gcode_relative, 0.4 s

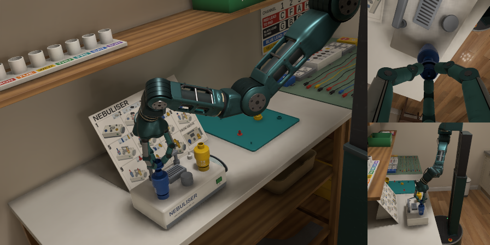R 253 523 212, 0 0 -100, -99 -14 0, 23, tips 0 -19 152, 17 10 153, -18 10 153. Base. Camera -641 886 827, 78 -41 -47, -52 -84 -13

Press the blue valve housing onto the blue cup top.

G91 G1 X2.0 Y-0.2 Z-2.7 A-0.1 B1.6 C0.1 S8.3
